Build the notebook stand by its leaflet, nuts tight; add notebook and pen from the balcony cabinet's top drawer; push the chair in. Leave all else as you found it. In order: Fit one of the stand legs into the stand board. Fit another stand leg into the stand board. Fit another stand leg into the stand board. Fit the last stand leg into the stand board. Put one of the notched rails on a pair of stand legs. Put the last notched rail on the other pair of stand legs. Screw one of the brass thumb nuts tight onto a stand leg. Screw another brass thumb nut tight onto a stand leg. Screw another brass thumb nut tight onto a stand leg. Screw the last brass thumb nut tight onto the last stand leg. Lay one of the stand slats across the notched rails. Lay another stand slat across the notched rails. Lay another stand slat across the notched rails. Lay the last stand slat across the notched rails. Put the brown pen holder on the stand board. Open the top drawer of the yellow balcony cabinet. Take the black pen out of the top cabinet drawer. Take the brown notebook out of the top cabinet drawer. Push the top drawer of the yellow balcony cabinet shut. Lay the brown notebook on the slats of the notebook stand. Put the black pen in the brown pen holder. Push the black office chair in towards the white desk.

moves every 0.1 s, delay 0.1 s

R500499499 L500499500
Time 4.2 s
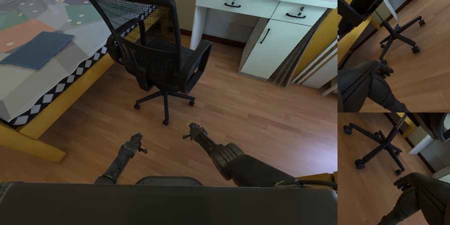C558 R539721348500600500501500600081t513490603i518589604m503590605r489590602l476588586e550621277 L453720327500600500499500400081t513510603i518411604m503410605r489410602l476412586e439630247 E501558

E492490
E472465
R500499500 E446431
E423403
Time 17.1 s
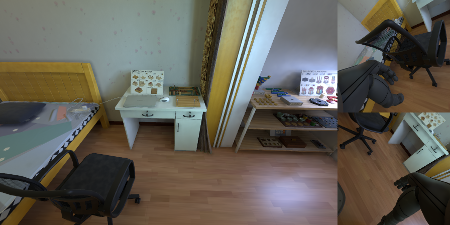C535 R565723275503600491470510595081t513490603i518589604m503590605r489590602l476588586e597621217 L407669276499600500572500431028t513481604i520441605m505441605r492466555l482468550e429615184 E500534

B524457462
B520465469
B516473476
B511482484
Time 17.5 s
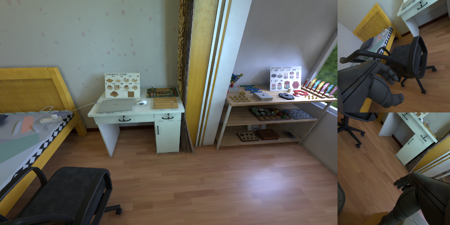C534 R564723275503600491470510595081t513490603i518589604m503590605r489590602l476588586e596621217 L406669276499600500572500431028t513481604i520441605m505441605r492466555l482468550e428615184 E500534

hold
B503499498
B505502498
B509504496
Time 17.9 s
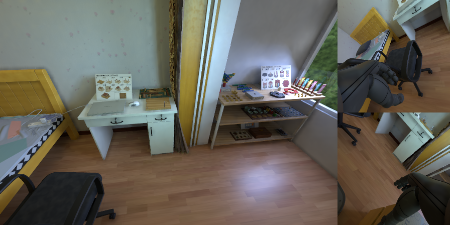C534 R564723275503600491470510595081t513490603i518589604m503590605r489590602l476588586e596621217 L406669276499600500572500431028t513481604i520441605m505441605r492466555l482468550e428615185 E500534

B514506495
B519507493
B524509491
B528510490
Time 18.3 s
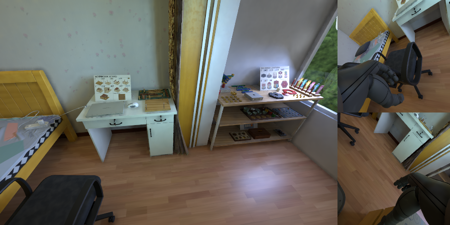C534 R565723276503600491470509595081t513490603i518589604m503590605r489590602l476588586e597621218 L407669276500600500572500431028t513481604i520441605m505441605r492466555l482468550e429615186 E500534

B532512489
B536513487
B540515485
B545516484
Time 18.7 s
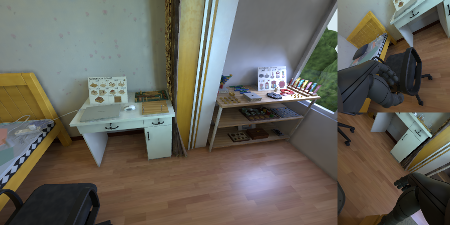C534 R565723276503600491470509595081t513490603i518589604m503590605r489590602l476588586e597621218 L407669276500600500572500431028t513481604i520441605m505441605r492466555l482468550e429615185 E500534

B548518482
B552519481
B555520480
B558521479
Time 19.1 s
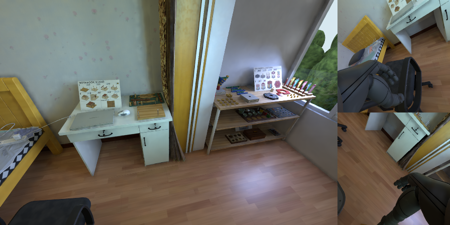C534 R565723276503600491470510595081t513490603i518589604m503590605r489590602l476588586e597621218 L407669276500600500572500431028t513481604i520441605m505441605r492466555l482468550e429615185 E500534

B560522478
B563522477
B566523476
B568524475
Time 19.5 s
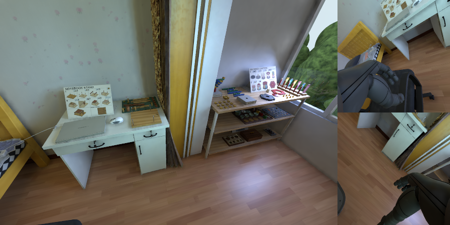C534 R565723276503600491470510595081t513490603i518589604m503590605r489590602l476588586e597621218 L407669276500600500572500431028t513481604i520441605m505441605r492466555l482468550e429615185 E500534

B570525474
B572526474
B573526473
B574526473
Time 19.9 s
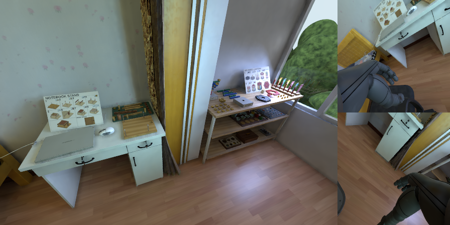C534 R565723276503600491470510595081t513490603i518589604m503590605r489590602l476588586e597621218 L407669276500600500572500431028t513481604i520441605m505441605r492466555l482468550e429615185 E500534

B574526473
B575527473
B575527472
B576527472
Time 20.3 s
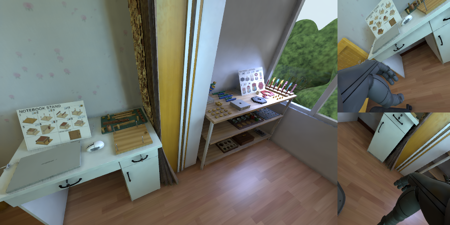C534 R565723276503600491470510595081t513490603i518589604m503590605r489590602l476588586e597621217 L407669276500600500572500431028t513481604i520441605m505441605r492466555l482468550e429615185 E500534

B575526473
B574526473
B573526473
B572526473
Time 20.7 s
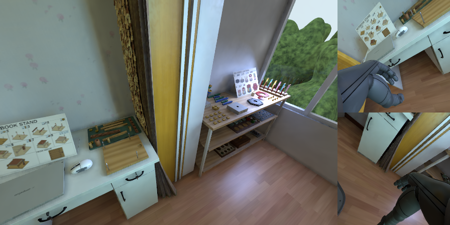C534 R565723275503600491470510595081t513490603i518589604m503590605r489590602l476588586e598621217 L407669276500600500572500431028t513481604i520441605m505441605r492466555l482468550e430615185 E500534

B570525474
B568524475
B567524476
B564523477
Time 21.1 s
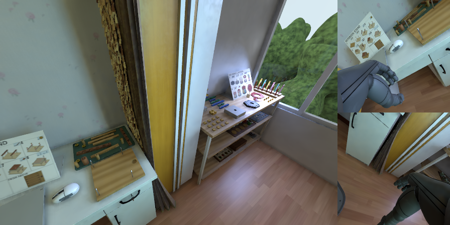C534 R565723275503600491470510595081t513490603i518589604m503590605r489590602l476588586e598621217 L407669276500600500572500431028t513481604i520441605m505441605r492466555l482468550e430615185 E500534

B561522478
B559521479
B556520479
B552519480
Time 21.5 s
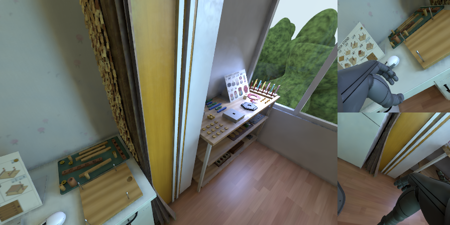C534 R565723275503600491470510595081t513490603i518589604m503590605r489590602l476588586e598621217 L407669276500600500572500431028t513481604i520441605m505441605r492466555l482468550e430615185 E500534

B549518482
B545517484
B541515485
B537513486
